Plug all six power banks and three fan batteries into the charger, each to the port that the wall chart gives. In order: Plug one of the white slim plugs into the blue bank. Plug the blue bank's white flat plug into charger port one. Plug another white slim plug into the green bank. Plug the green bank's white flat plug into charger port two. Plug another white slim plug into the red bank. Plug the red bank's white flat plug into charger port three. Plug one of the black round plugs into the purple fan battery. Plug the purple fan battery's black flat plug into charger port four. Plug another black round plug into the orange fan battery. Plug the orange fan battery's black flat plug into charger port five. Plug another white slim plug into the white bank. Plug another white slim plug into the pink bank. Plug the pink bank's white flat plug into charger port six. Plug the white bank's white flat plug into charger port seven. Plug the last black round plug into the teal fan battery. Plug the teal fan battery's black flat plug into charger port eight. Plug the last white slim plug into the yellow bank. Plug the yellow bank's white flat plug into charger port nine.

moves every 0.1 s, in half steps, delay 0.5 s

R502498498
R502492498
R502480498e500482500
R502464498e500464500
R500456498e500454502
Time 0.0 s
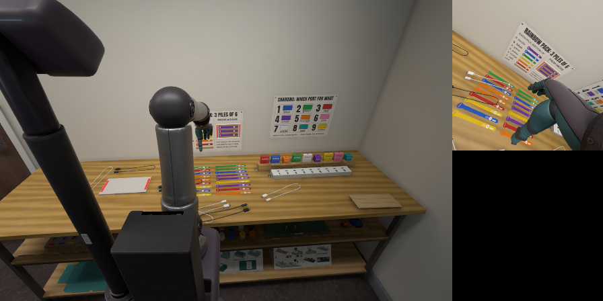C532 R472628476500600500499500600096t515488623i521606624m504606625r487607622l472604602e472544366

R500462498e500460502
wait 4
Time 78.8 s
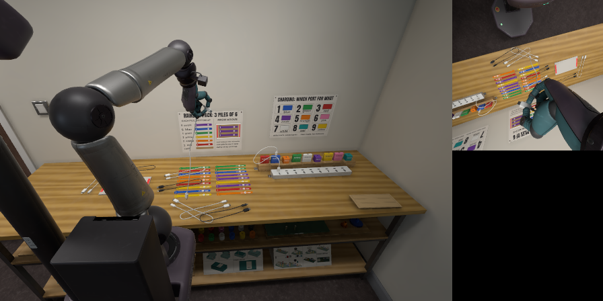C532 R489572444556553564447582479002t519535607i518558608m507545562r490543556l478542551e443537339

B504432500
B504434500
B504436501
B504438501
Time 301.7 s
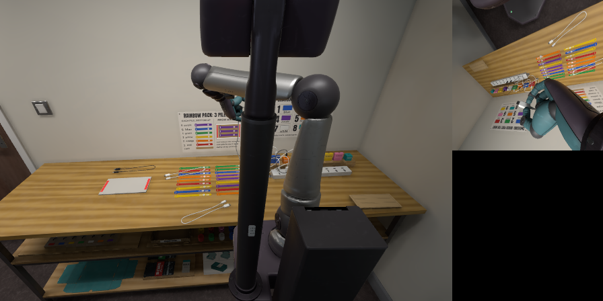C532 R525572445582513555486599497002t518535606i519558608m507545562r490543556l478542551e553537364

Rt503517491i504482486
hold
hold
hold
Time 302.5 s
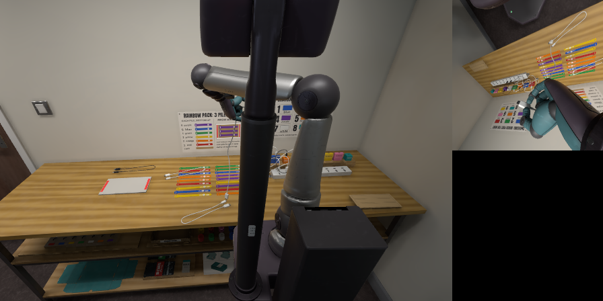C532 R525572445582513555486599497002t519535607i518558608m507545562r490543556l478542551e553537364

B501490500
B502481500
R508498499 B502471500
B503461500
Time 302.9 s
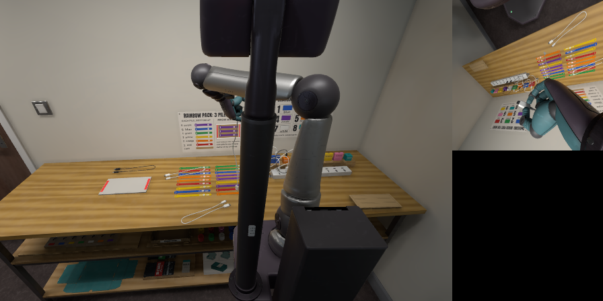C532 R525572445582513555486599497002t519535607i518558608m507545562r490543556l478542551e553537364

B504453501
B504447501
B504441500
B505437500
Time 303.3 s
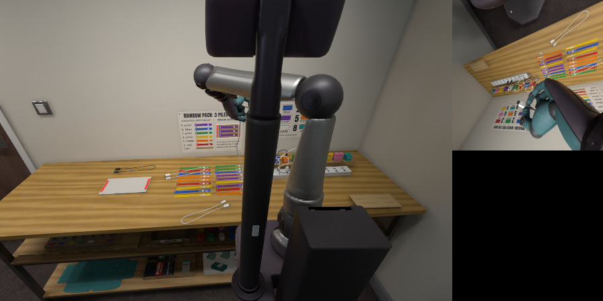C532 R529572445582513556486599497002t519535606i518558608m507545562r490543556l478542551e557537364

B506433501
B506431501
B505431500
B505433500
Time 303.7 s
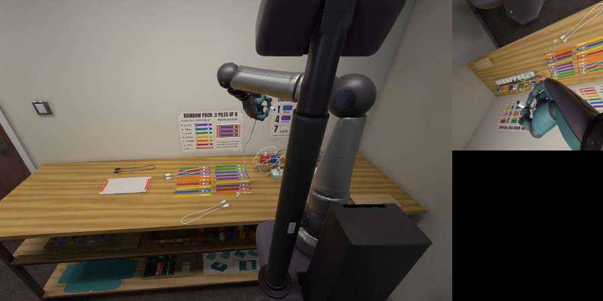C532 R549572447582513556486599497002t519535606i518558608m507545562r490543556l478542551e576537365

B505435501
B505438501
Rt500517491i504482487 B504443500
B504450500
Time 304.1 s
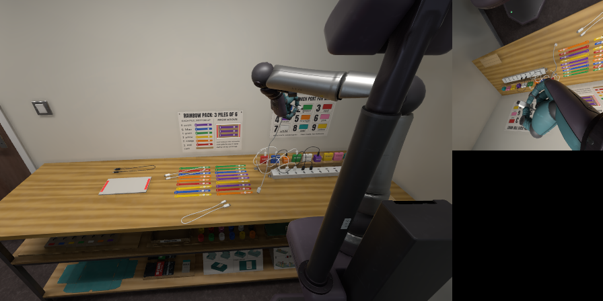C532 R577572449582513556486599497001t519535606i518558608m507545562r490543556l478542551e605537368

B504458501
B503466501
B502474500
B501484500
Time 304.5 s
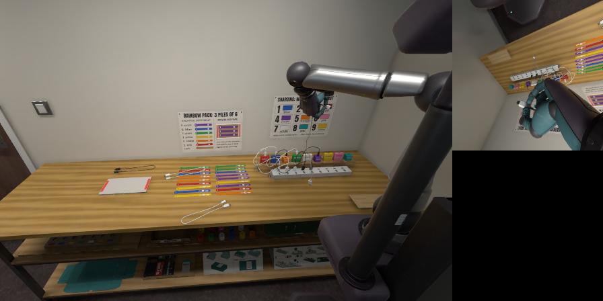C532 R605572452582513556486599497001t519535606i518558608m507545562r490543556l478542551e633537371

hold
hold
hold
hold
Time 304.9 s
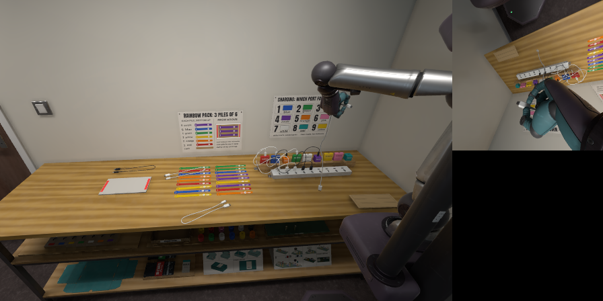C532 R624572454582514556486599497001t519535606i519558608m507545562r490543556l478542551e652537373

hold
hold
hold
hold
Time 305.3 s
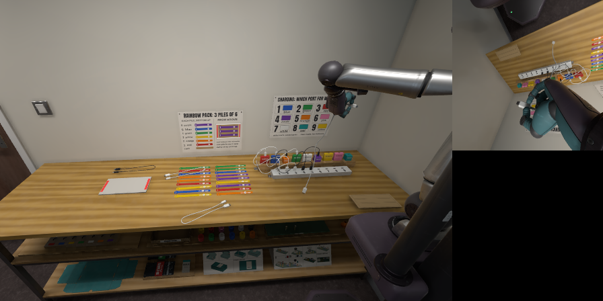C532 R628572454582514556486599497001t519535606i519558608m507545562r490543556l478542551e656537373

hold
hold
hold
hold
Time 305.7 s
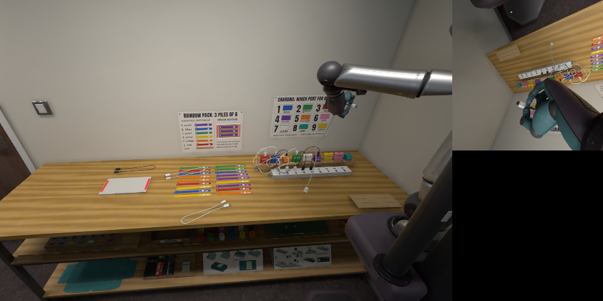C532 R628572454582513556486599497001t519535606i519558608m507545562r490543556l478542551e656537373

hold
hold
hold
hold
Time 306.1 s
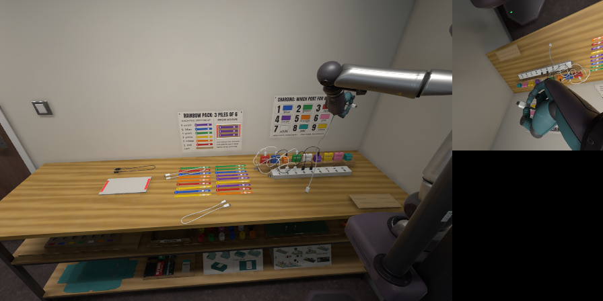C532 R628572454582513556486599497001t519535607i519558608m507545562r490543556l478542551e656537373

hold
R506524502
R511552507500496500500
R515590519502492500500
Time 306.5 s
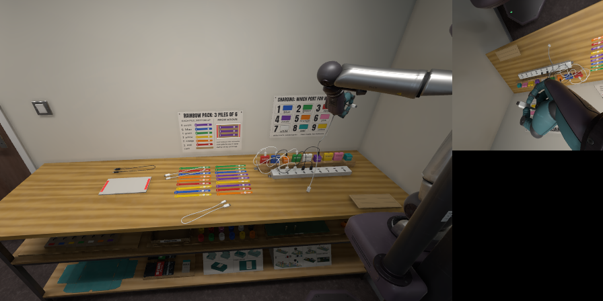C532 R628572454582513556486599497002t518535607i519558608m507545562r490543556l478542551e656537373

R518614533502486500500
R517626551502480500500
R516628565502474500500
R513626575502472502500
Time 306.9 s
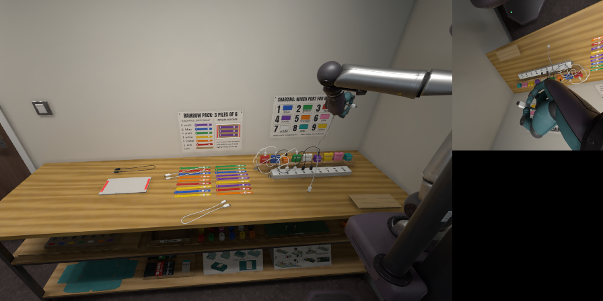C532 R628573454582513556486599497002t518535607i519558608m507545562r490543556l478542551e656537373

R511622581504470504500
R510618588502474506500
R508616592503476510500
R508614596501482514500
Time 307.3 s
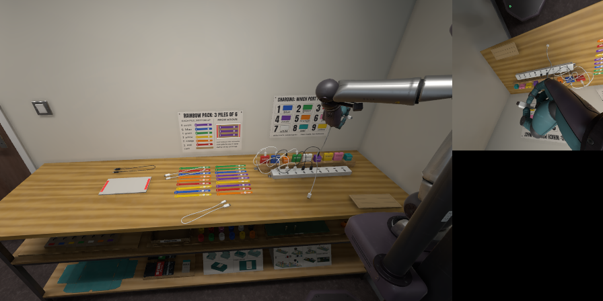C532 R630589459578512561487599497002t518535607i519558608m507545562r490543556l478542551e656537374

R508612596499484518500
R509610598500486524500
R509610600500486528500
R511608600498482534500e534546586
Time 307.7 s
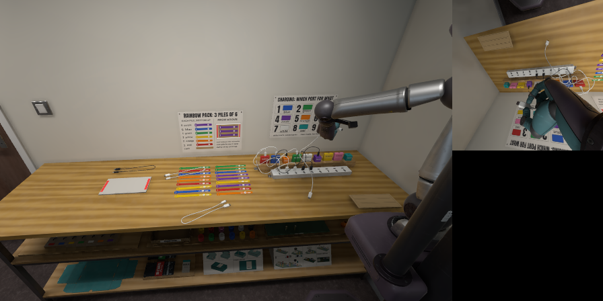C532 R631608472569511572486599497002t518535607i519558608m507545562r490543556l478542551e656539384

R511606602497478540500
R513604601495476548500
R513600601494474559500
R512590595492478567500
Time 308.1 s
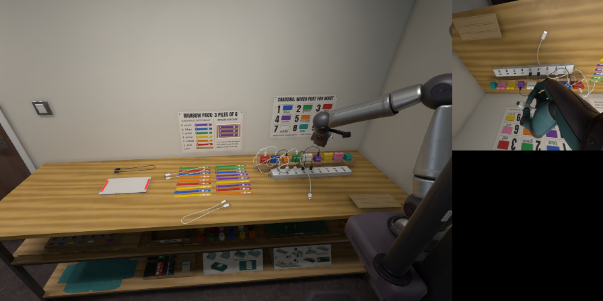C532 R631627488561517577478598496002t518535607i519558608m507545562r490543556l478542551e656544398

R512576589493484575500
R511562579497490578500
R513550571499496580500
R512544563501502580500
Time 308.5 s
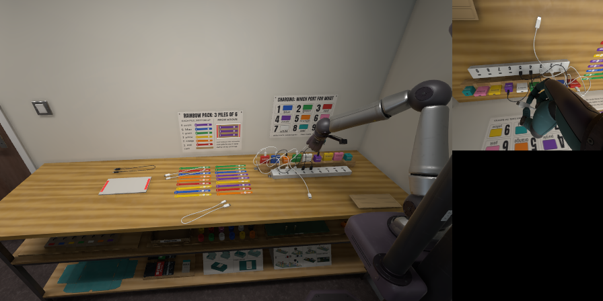C532 R632645504548529582460591491002t518535607i519558608m507545562r490543556l478542551e662552411

R512540561501506580500
R512538559503508580500
R514538555505510578500
R513534547507510568500t502519487i504482488
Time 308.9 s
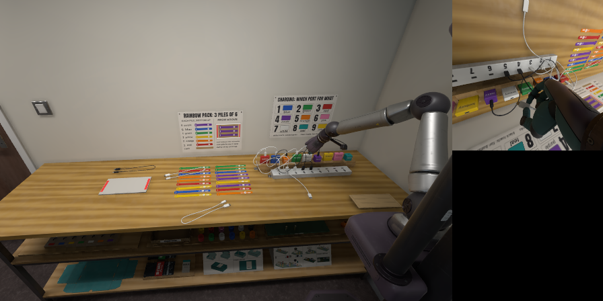C532 R632660518526548584431570481002t518535607i519558608m507545562r490543556l478542551e681566423

R513528537508510556500
R508518524506508536500
R505510512503504520500
hold
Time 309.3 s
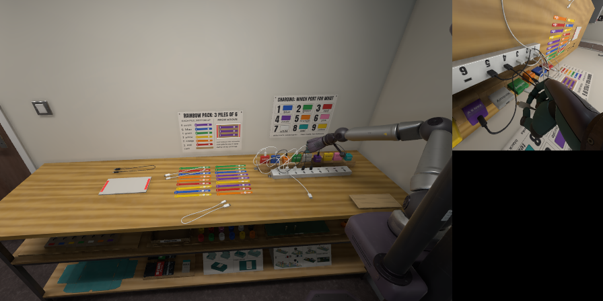C532 R632668528505555584408534482002t518535607i519558608m507545562r490543556l478542551e705593428

hold
hold
hold
hold
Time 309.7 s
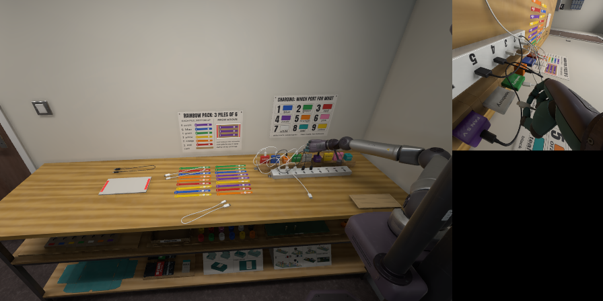C532 R633673535491552585401503488002t518535607i518558608m507545562r490543556l478542551e716624426

hold
R498498498
R496498498
hold
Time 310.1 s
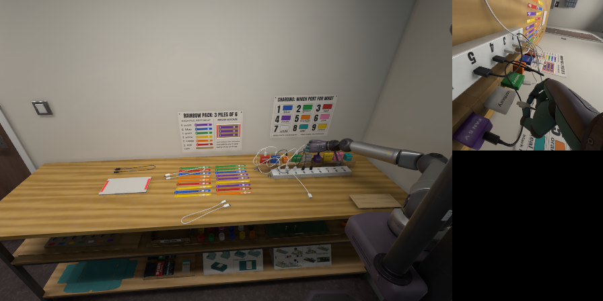C532 R634673536490551586401500489002t518535607i518558608m507545562r490543556l478542551e716628426

hold
hold
hold
hold
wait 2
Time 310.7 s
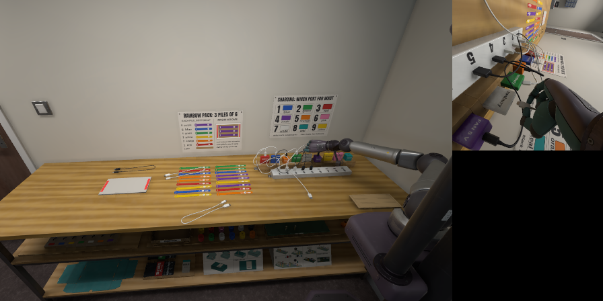C532 R633673536490551586401500489002t518535607i518558608m507545562r490543556l478542551e716628426

hold
R502504502502506500500
R504508504502510502500
R504512504502510502500
R504512502
R502508500
R500506498
R500506498
R500506498
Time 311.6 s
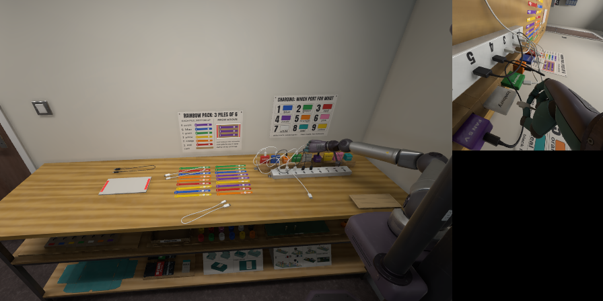C532 R633674536492550586400500491002t518535607i518558608m507545562r490543556l478542551e716627426

R500506498
R500504498
R500506498
R500508498
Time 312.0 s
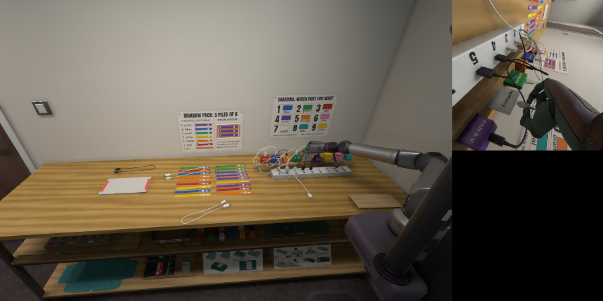C532 R634676537494550586400499494002t518535607i518558608m507545562r490543556l478542551e716627427

hold
hold
hold
hold
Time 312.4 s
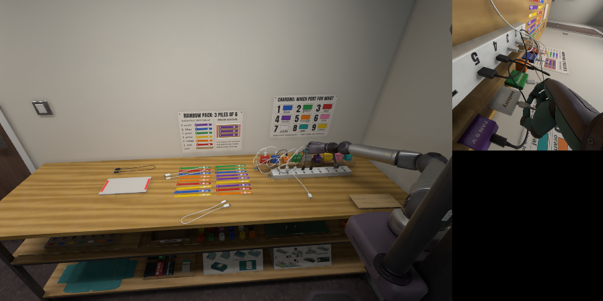C532 R634676537494550587400499494002t518535607i518558608m507545562r490543556l478542551e716627427

hold
hold
hold
R502504496
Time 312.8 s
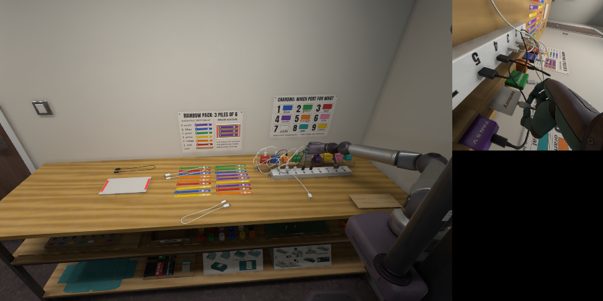C532 R634677537494550587400499494002t517535606i518559608m507545562r490543556l478542551e716628427

hold
hold
hold
hold
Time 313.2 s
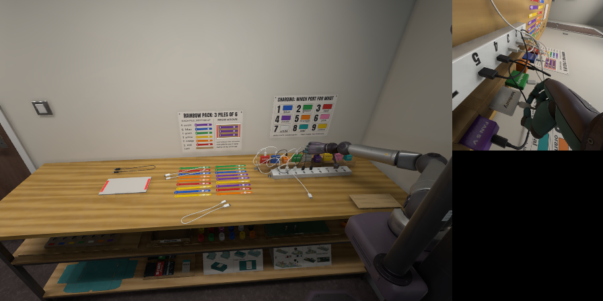C532 R634677537494550587400499494002t517535606i518559608m507545562r490543556l478542551e716628427

hold
hold
hold
hold
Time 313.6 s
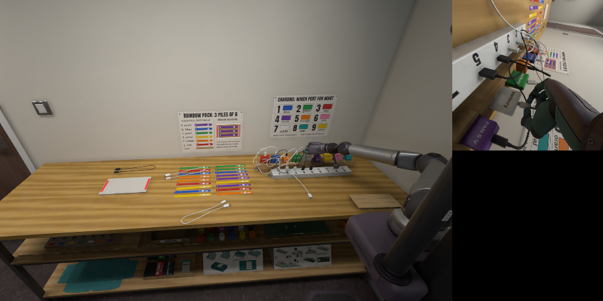C532 R634677536494550587400499494001t517535606i518559608m507545562r490543556l478542551e716628426

hold
hold
hold
hold
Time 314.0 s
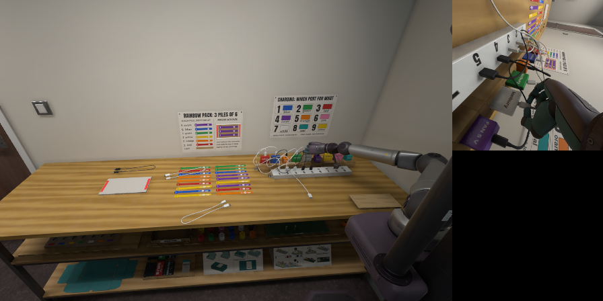C532 R634677536494550587400499494001t517536606i518558608m507545562r490543556l478542551e716628426

hold
hold
hold
hold
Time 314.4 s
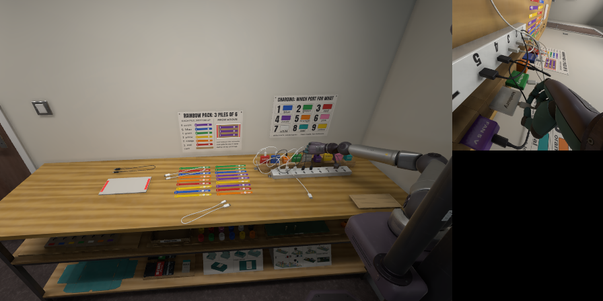C532 R634677536494550587400499494001t517536606i518558608m507545562r490543556l478542551e716628426

hold
hold
R502504500499500508500
R504506500499500522500
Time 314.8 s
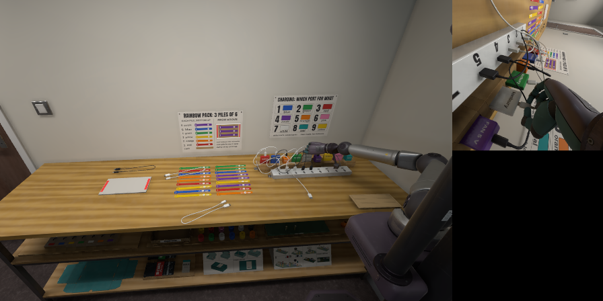C532 R634677536494550587400499494001t516536606i518558608m507545562r490543556l478542551e716628426

R506508500498500528500
R506508500498500524500
R502508498500500504500
R496508498501500482500
